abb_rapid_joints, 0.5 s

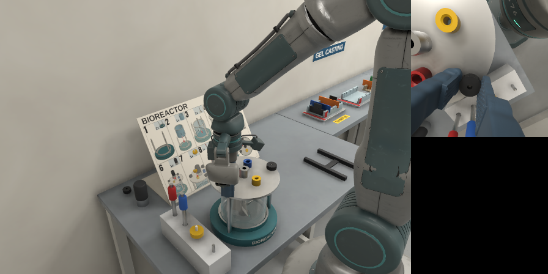R joints -10 -3 136 0 47 -29, 347 54 184, 0 0 -100, -62 78 0, 26. Torso joints 149. Base. Camera -100 491 698, 67 -56 -49, -66 -75 -4
MoveAbsJ [-9.7,-2.6,136.1,0.0,46.7,-28.9], vmax, fine, tool0;
g_MoveTo 26.0;
Set_torso [149.4];
Set_base [0.0,0.0,0.0];

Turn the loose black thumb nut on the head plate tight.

MoveAbsJ [-9.4,-1.0,134.4,0.2,46.5,38.1], vmax, fine, tool0;
g_MoveTo 0.0;
Set_base [0.1,0.2,0.0];
